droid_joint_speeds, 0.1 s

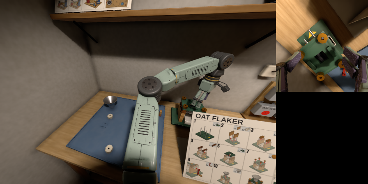R joints 2 109 82 71 74 104 68, 682 -373 190, -1 0 -100, -59 81 0, 102. Torso joints 601. Base. Camera 245 1 550, 83 1 -56, 1 -100 0

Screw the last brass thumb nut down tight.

[-0.04, -0.11, -0.03, -0.02, 0.17, 0.04, -0.94, 0.00, 0.006, 0.000, 0.000, 0.00]
